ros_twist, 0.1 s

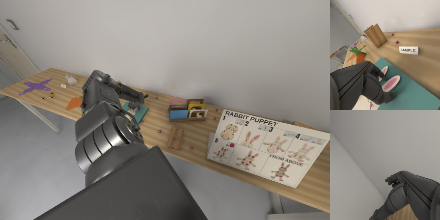R 541 -279 547, 75 63 -21, 65 -76 5, 81, tips 13 -10 103, 18 89 104, 3 90 105, -11 90 102, -24 88 86. L 261 722 27, 11 5 -99, 38 -92 0, 21, tips 13 -16 105, 12 -61 105, 5 -37 57, -9 -35 50, -18 -34 46. Base. Head 56 46. Camera 97 68 669, 39 58 -72, 83 -56 0

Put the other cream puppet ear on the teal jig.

right_twist: {linear: {x: 0.000, y: 0.000, z: 0.000}, angular: {x: 0.00, y: 0.00, z: 0.00}}
right_gripper: {position: 0.081}
right_thumb: {thumb_x: 0.000, thumb_y: 0.000, thumb_z: 0.000}
right_index: {index_x: 0.000, index_y: 0.000, index_z: 0.000}
right_middle: {middle_x: 0.000, middle_y: 0.000, middle_z: 0.000}
right_ring: {ring_x: 0.000, ring_y: 0.000, ring_z: 0.000}
right_little: {little_x: 0.000, little_y: 0.000, little_z: 0.000}
left_twist: {linear: {x: 0.003, y: -0.003, z: 0.062}, angular: {x: -0.01, y: 0.01, z: -0.17}}
left_gripper: {position: 0.019}
left_thumb: {thumb_x: -0.009, thumb_y: -0.035, thumb_z: 0.000}
left_index: {index_x: 0.000, index_y: 0.010, index_z: 0.000}
left_middle: {middle_x: 0.000, middle_y: 0.006, middle_z: 0.014}
left_ring: {ring_x: 0.001, ring_y: 0.009, ring_z: 0.021}
left_little: {little_x: -0.001, little_y: 0.002, little_z: 0.017}
cmd_vel: {linear: {x: 0.000, y: 0.000}, angular: {z: 0.00}}
head: {pan: 0.00, tilt: 0.00}
